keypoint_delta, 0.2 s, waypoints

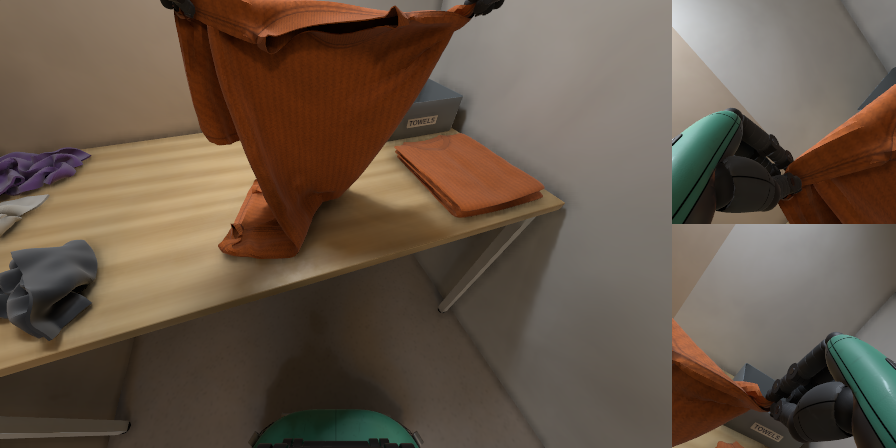R 184 19 399, -14 83 54, -21 -56 80, 0, tips 14 43 123, 23 52 126, 5 41 122, -12 47 122, -28 49 109. L -193 19 400, 14 83 54, -21 56 -80, 0, tips 18 -43 125, 22 -58 127, 4 -46 125, -12 -46 121, -28 -49 109. Base. Head 0 34. Camera 403, 0 74 67, 100 0 0

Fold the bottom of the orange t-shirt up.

R501493500499499502497493509t507539475i494472485m501493496r500500500l500500500 L497492499502497506502496505t504457472i497530486m502511493r500499500l500499500 B500500500
